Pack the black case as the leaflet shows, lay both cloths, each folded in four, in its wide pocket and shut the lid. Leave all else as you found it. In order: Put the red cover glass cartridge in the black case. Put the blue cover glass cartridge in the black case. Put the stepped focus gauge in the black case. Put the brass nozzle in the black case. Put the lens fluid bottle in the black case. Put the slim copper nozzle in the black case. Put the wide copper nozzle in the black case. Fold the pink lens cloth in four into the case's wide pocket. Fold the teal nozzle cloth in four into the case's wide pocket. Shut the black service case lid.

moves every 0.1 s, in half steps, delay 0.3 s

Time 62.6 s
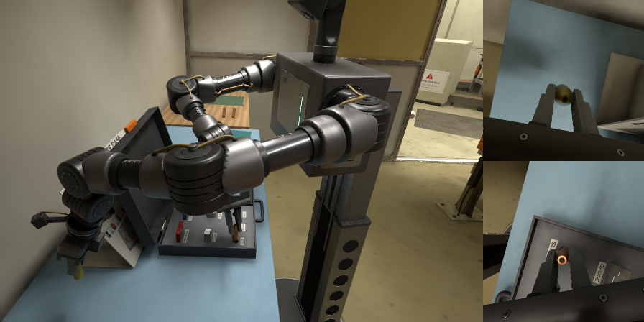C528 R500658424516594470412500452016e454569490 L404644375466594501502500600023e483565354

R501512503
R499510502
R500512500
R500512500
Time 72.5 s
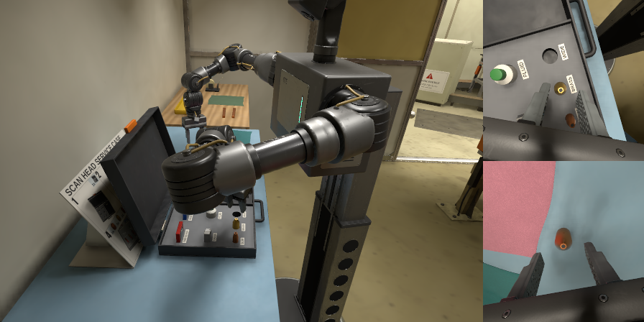C528 R448655583500600500413500451057e494556608 L501647442517594529586500449038e480571363

R500540500
R499552502
R499550502
R500544500
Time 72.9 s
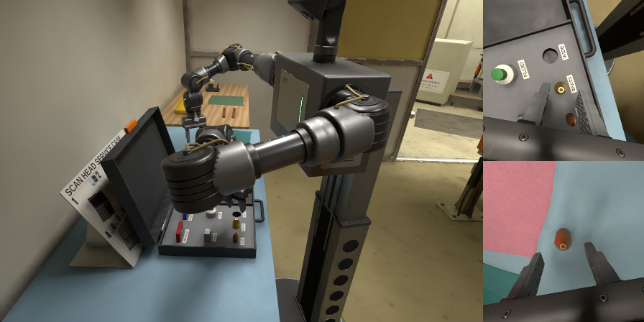C528 R448656583500600500413500451057e494556608 L501647442518594529586500449038e480571363

R501532498e497522497
R501518498e499514497
hold
hold
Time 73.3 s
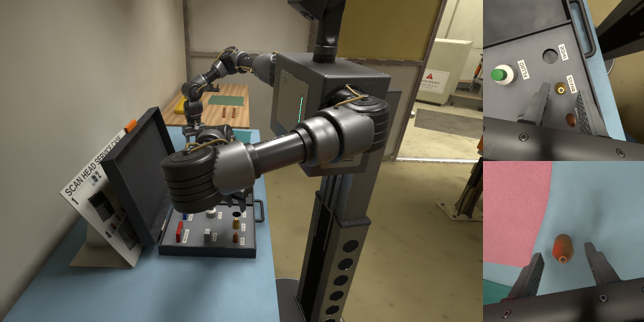C528 R448666583501600500413501451057e490560606 L501647442518594529586500449038e480571363

R500500500500500500460
R500498500500500500460
R500498500500500500460
R500500500500500500460
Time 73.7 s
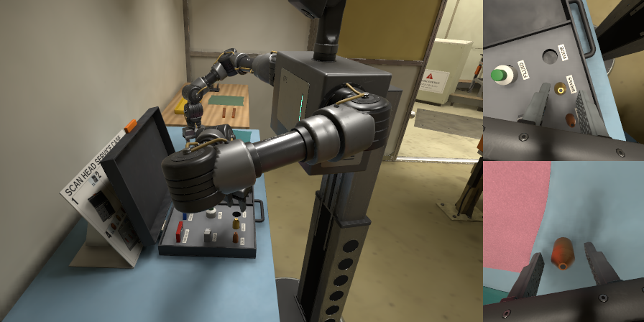C528 R448668583500600500413500451057e490561606 L501647442518594529586500448038e480571363

hold
hold
hold
hold
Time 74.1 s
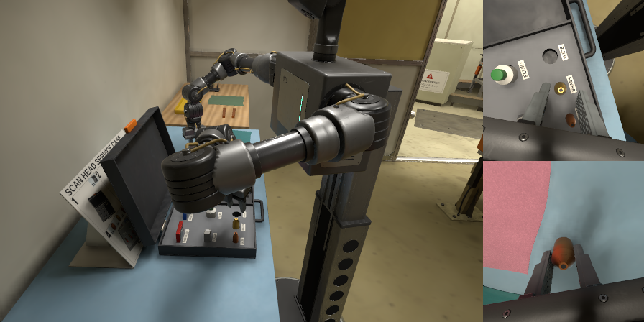C528 R447668583500600500413500451029e490561606 L501647442518594529586500449038e480571363

R500466500 L486500479492500504500
R501432498 L469500454484500510500
R503402491501500503500 L455500432479500514500
R509396478502498501500 L450502422473500516500e494444500
R518416447500494500500 L449502420472500516500e491432508
R528446416500490500500 L449500426473500516500e491436508
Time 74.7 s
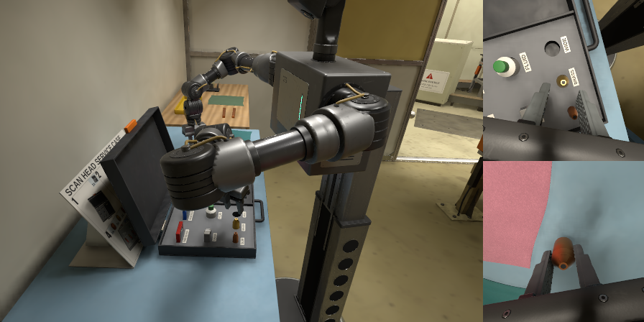C528 R447662583500600500413500451029e492559607 L498647438515596525586500449038e480568362

R534476397500488500500e467488479 L457498439479500512500e498448506
R535492389501486498500 L469500454484500510500e497458509
R536498385499486497500 L484498473e497468508
R540502387499488497500 Le499486504
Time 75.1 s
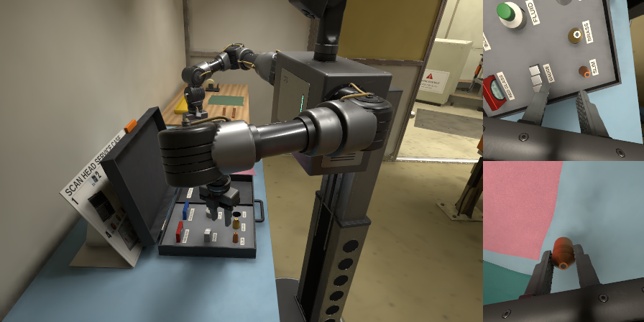C528 R451646574499600500414499448029e495555609 L488648423504600507586500449038e479557362

R540500387498488499500
R538500386500486500500
R537500388500486500500
R535500387498488499500e414482398
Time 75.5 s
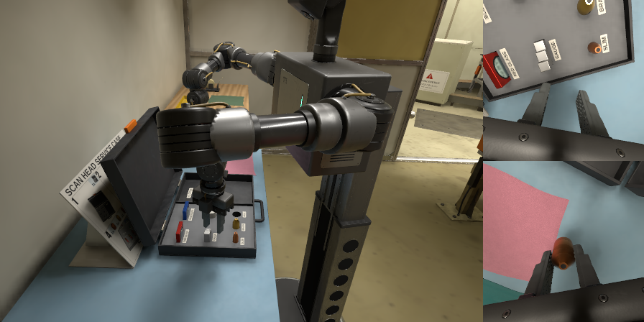C528 R458645551500600501419500441029e483553601 L483648417500600500586500449038e479551363

R537498388498488499500e416478384
R536498390500488500500e421488369
R539498389501486498500e431502365
R538500391501486498500e442502357
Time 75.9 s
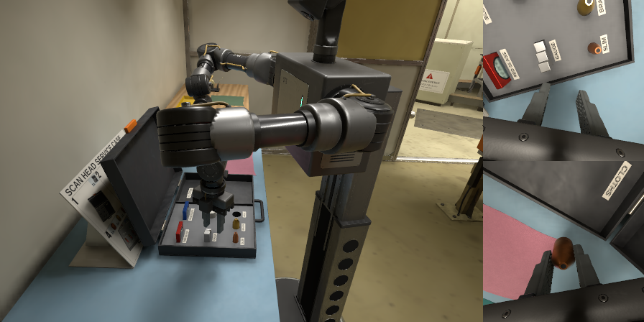C528 R465645529499600500425500434029e465552583 L483648417500600500586500449038e479551363

R540498391498488499500e456498353
R546500393498488499500e469478340
R553500397500486500500e482482338
R559498399500486500500e496490341
